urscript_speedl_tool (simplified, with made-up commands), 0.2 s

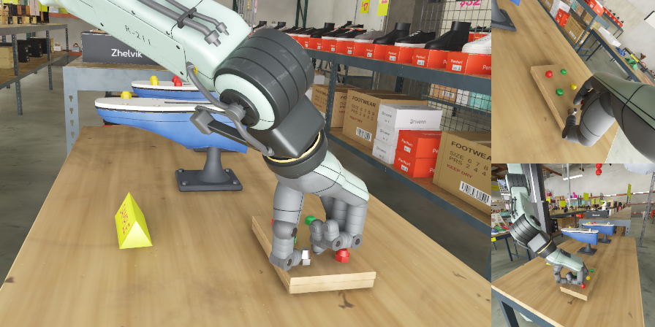R 94 273 502, 0 100 0, 73 0 69, 16, tips 22 32 129, 23 81 130, 8 53 89, -13 48 80. Base. Camera 297, 2 29 96, 100 -6 0

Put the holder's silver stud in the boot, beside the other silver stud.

speedl(in_tool([0.002, -0.005, 0.026, 0.00, 0.00, 0.00]), a=5)
rq_move(219)
set_thumb([0.000, 0.000, 0.000])
set_index([0.000, 0.000, 0.000])
set_middle([0.000, 0.000, 0.000])
set_ring([0.000, 0.000, 0.000])
set_base([0.000, 0.000, 0.00])
